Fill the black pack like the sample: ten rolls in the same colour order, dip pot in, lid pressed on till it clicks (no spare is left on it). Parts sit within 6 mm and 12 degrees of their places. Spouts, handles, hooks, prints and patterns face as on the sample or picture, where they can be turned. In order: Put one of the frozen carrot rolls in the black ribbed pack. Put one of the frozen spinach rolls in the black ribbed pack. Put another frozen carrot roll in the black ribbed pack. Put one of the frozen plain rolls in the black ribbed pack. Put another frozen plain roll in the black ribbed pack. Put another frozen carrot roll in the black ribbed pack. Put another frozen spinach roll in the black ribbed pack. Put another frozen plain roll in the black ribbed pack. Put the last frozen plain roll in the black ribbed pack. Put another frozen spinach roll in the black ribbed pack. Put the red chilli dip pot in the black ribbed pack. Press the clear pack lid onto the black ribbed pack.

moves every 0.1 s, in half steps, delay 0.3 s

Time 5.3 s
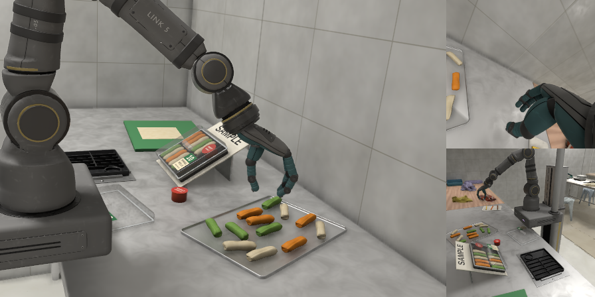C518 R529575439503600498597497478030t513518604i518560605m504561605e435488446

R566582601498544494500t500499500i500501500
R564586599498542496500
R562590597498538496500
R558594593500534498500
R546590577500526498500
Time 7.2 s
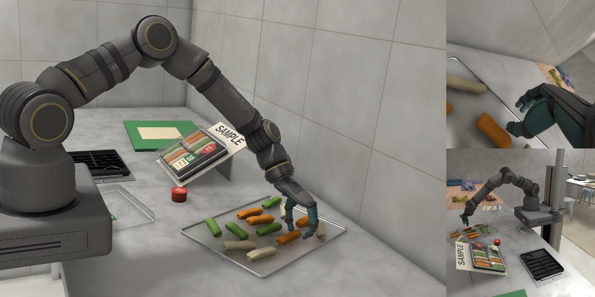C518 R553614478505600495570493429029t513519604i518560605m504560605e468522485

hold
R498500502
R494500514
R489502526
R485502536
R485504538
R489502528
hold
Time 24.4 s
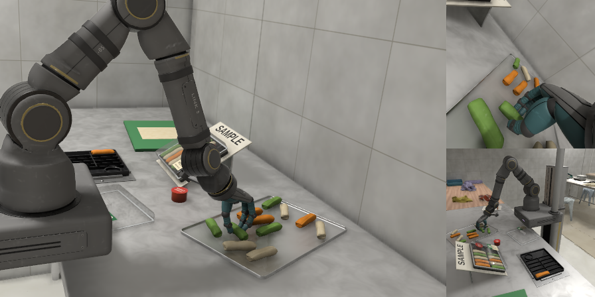C518 R520620489506600504582493557018t513522604i518553605m503552605e464504468

R447424547500486500500
R420432570500480500500
R402448584500474500500
R392468592500470502500
R388482596500466502500
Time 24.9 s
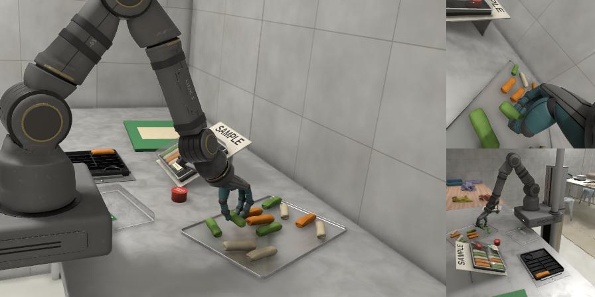C518 R516612492506600504580493559017t513524604i518552605m503553605e457498465

R386492598500464502500
R386498598500462500500
R386498598502460500500
R386500598502458500500
R386500598502456500500
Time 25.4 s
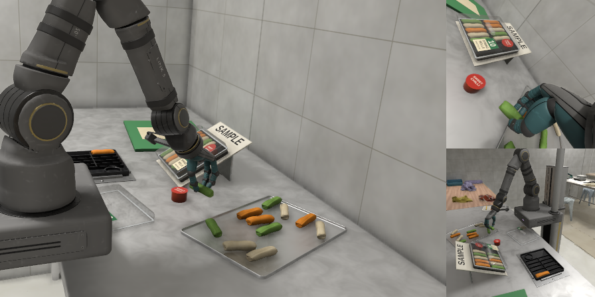C518 R495604509505600505567493574016t513524604i518552605m503553605e444492464

R388500598500454500500
R388500598500454500500
R388500598502454502500e483512536
R386500598502454502500e485514540
R386500598502454502500
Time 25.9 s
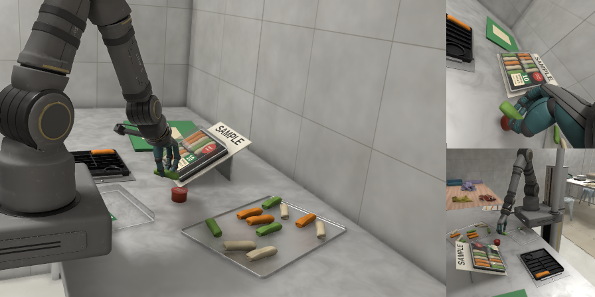C518 R472604529504600507542492590016t513524604i518552605m503553605e439492468

R388498598502454500500
R388498598502456500500
R388498598502456500500
R388498596500458500500
R388498596502460502500
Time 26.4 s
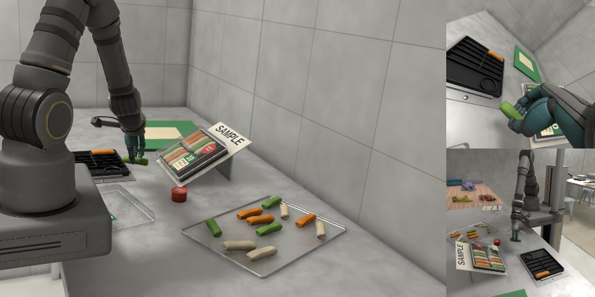C518 R449604549501600508512492599016t513524604i518552605m503553605e436495476

R388500596502462502500
R388502598502464502500
R390506598502466500500
R392516596502468500500
R396526592502472502500
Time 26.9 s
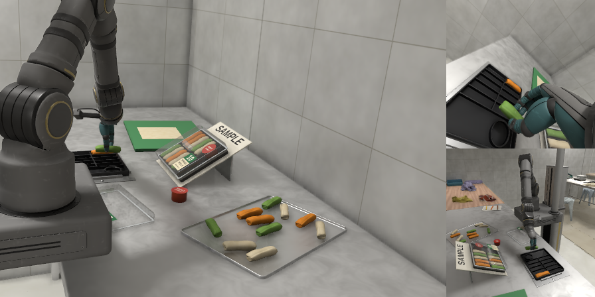C518 R426605568499600508483492598016t513524604i518552605m503553605e438502486

R412544576502478502500
R433556561502484502500
R457560535
R480554518
R494536504
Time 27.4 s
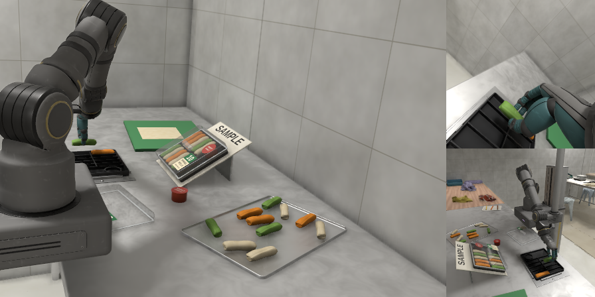C518 R403609588497600507462492592016t513524604i518552605m503553605e440522502

hold
Rt501503500
hold
hold
hold
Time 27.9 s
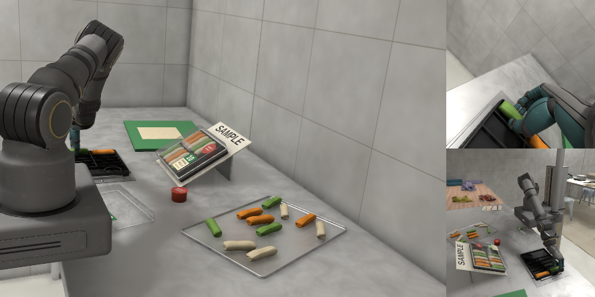C518 R398618592496600508459491591016t513524604i518552605m503553605e438528505

Rt500497500i500501500m500501500
Rt500496500
Ri500501500
Rt500496500m500502500
hold
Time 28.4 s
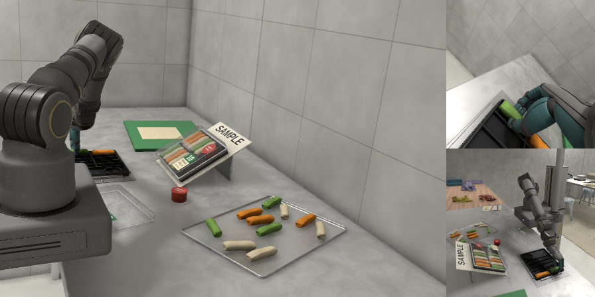C518 R398618591496600508459491591017t513523604i518552605m503553605e437528505

Rt499497500
hold
Rm500499500
hold
hold
hold
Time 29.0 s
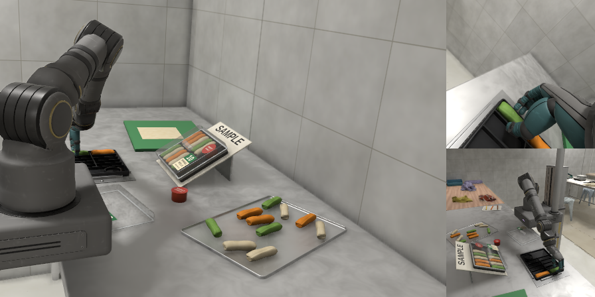C518 R398618591496600508459491591024t512517604i518553605m503554605e437528506

hold
R502498498
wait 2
R504476496
R510452492
R529426473504498496500
R549416447508498494500
R572424421512496490500
R588442404514496488500
R600464394514496488500
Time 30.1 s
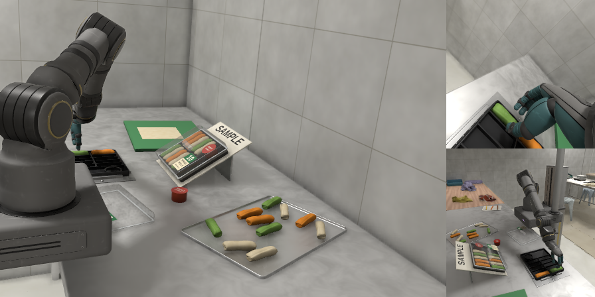C518 R401611590497600509459490590024t512517604i518553605m503554605e439524503

R606478390516496486500
R608488388516496486500i500499500e498436422
R610496390518496484500
R612500392516496486500
R616500394516496486500
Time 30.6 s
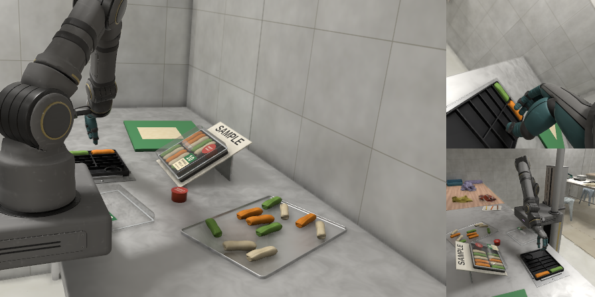C518 R419601571504598520455484588024t512517604i518553605m503554605e443505487

R618500398514494486500i500501500
R620500403512494486500
R622502407510494488500
R626502411506496490500
R628500417502496492500i500499500
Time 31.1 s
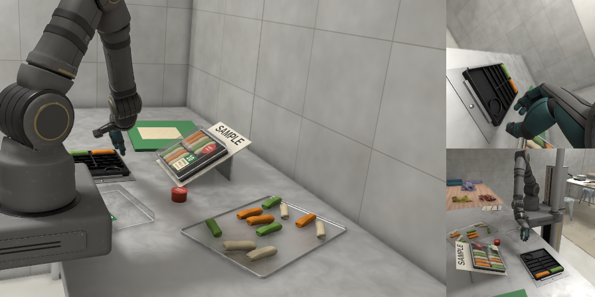C518 R442600551513594532450478584024t512517604i518553605m503554605e444496474

R632500421500496492500
R634500425496494494500
R638500429494494496500
R637500433492494498500i500501500
R639500437490496498500
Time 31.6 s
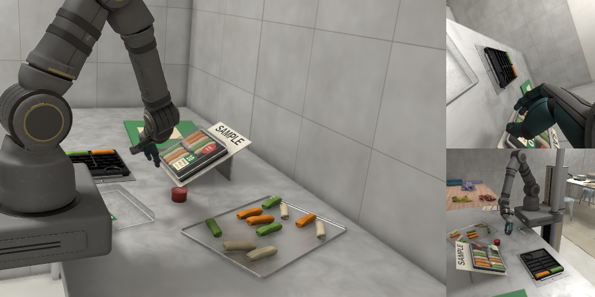C518 R470600533518591536446479581023t512517604i518553605m503554605e451496465

R641502441488496500500
R643504443486496500500
R643510447486496502500i500499500
R643518449486496502500
R635536455488496502500
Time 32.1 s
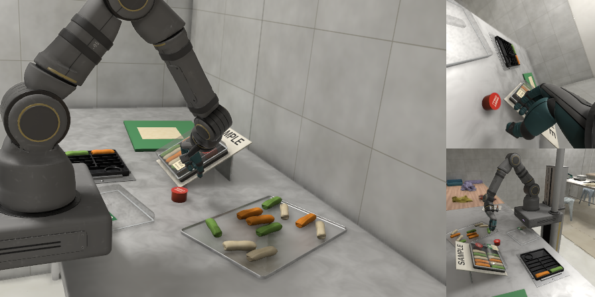C518 R498601521518593531443484580024t512517604i518553605m503554605e462501464

R623552461490496502500
R593564470492498500500i500501500
R558564481
R528546491
hold
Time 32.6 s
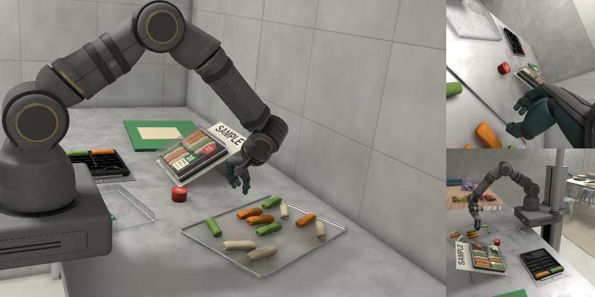C518 R522607513515596524441489580023t512517604i518552605m503554605e473513466

Ri500499500
R500502500500500500500
R500500500
hold
Ri500501500
R500502500t500501500i500508500m500507500
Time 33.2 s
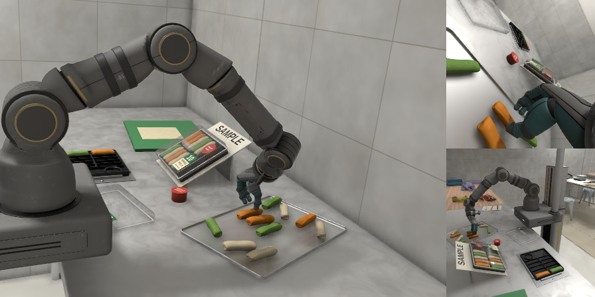C518 R528614511516596523440491580024t512517604i518553605m503554605e479522467

R498506500
R498514500
R498520500
R498524500500498500500
R500526500
R500522500
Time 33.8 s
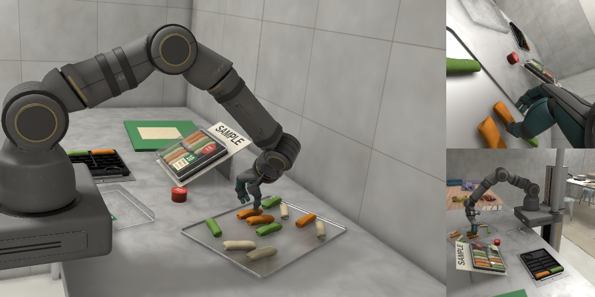C518 R528615511516596522440491580030t512518604i518560605m503560605e479523467

hold
hold
hold
R500500498
hold
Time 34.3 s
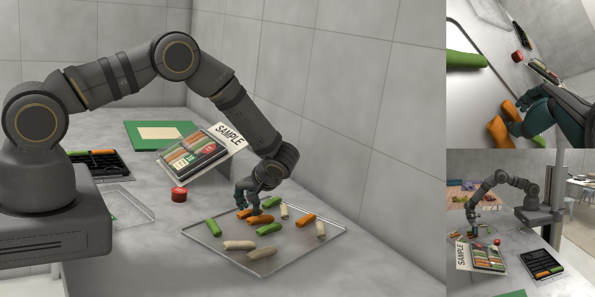C518 R527620512515596523440491579030t512518604i518560605m503561605e481526468

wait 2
Rt500505500i500496500m500496500
hold
Rt500505500
Rt500504500i500496500m500496500
Rt500504500
Ri500496500m500496500
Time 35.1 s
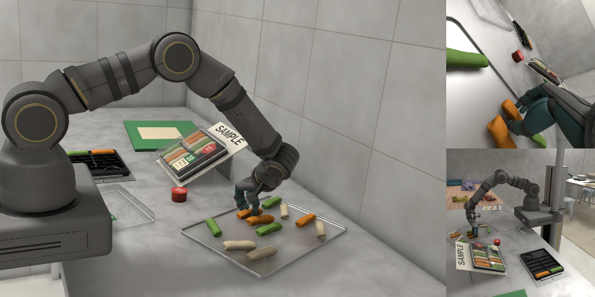C518 R527620511515596523440491579022t513522604i518557605m503557605e481526468

Rt500499500i500501500m500496501
Rt500502500i500499500m500501501
Rt501505499i499498500m500501500
Ri499497499m500501499
R500488500t500505499i500496499m500498499
R498468502
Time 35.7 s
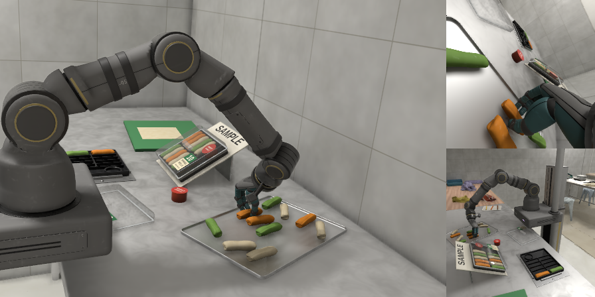C518 R527620511515596523440491579018t513524605i518555605m503554606e481526468

R488438508
R468414517500502500500m500499500
R443406533
R417414550500504500500
R397434564500504500500
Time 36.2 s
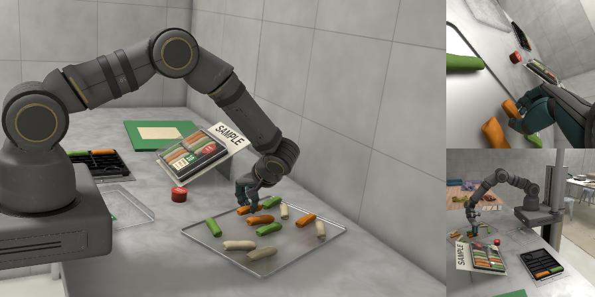C518 R527616512515596523440491579016t512525605i518554605m503554605e480523468

R384456572500506502500
R378474573500506502500
R376486577500506502500
R376492579500506502500
R376496581502506500500
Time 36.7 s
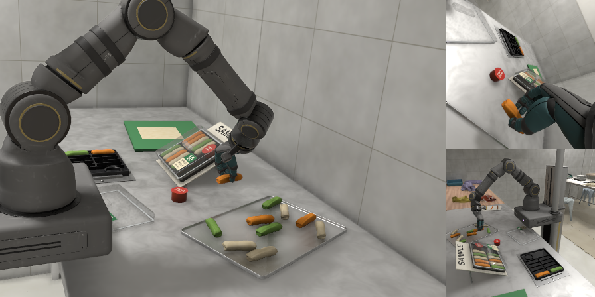C518 R511601521516596522442491581016t512525605i518554605m503554605e466507469

R378498581502508500500
R380500581502508500500
R382500584500508502500
R384500586500508502500
R384498590500508502500
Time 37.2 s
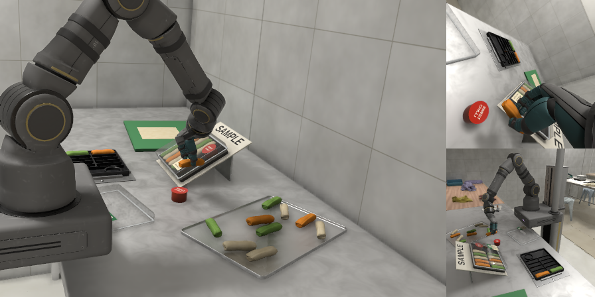C518 R486599537517596522446491584016t512526605i518554605m503554605e454499471

R386498590502508500500
R388498592502508500500
R388498594502508500500
R390500596
R390502596502506500500
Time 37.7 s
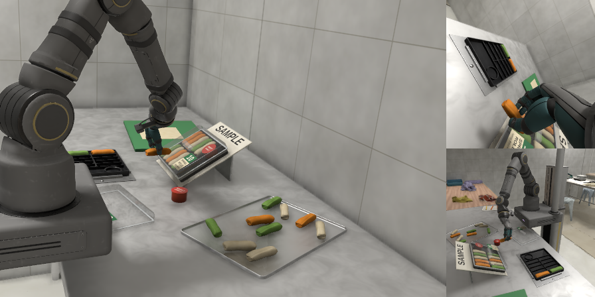C518 R463599555518596521451491587016t512526604i518554605m503554605e447498476

R394504598502506500500
R394510598502506500500
R398522596502506502500
R402540594502506502500
R418556580
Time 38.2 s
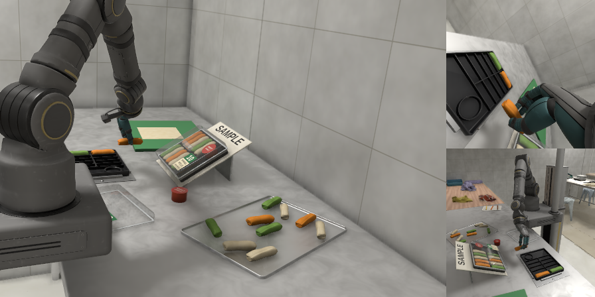C518 R440600574519596520455490589016t512526604i518554605m503554605e442503485

R439572561
R465572537502502498500
R484564520
R496544508e454534521
Re474520511
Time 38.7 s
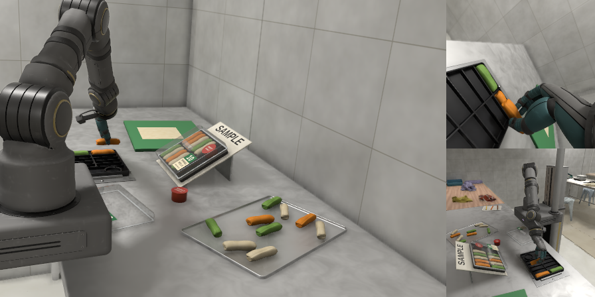C518 R421609591519596520459490590016t512526604i518554605m503554605e431515499

Rt501504499m500498499
hold
hold
R502500500
Rt500497500i499500500m500500501
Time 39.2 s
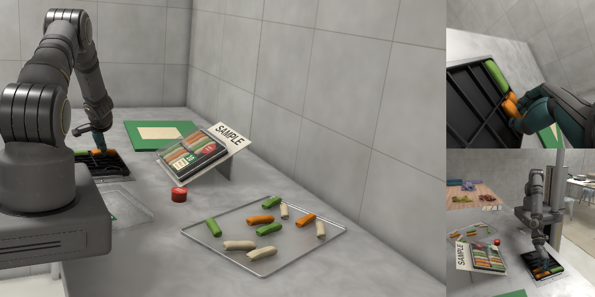C518 R419618593519596520459489591015t512526605i518553605m503553605e422521503

Rt500496500i499499500m500500501
Rt500496501m500500499
Rt500496500i500499500m500500499
Rt500496500i500501500
hold
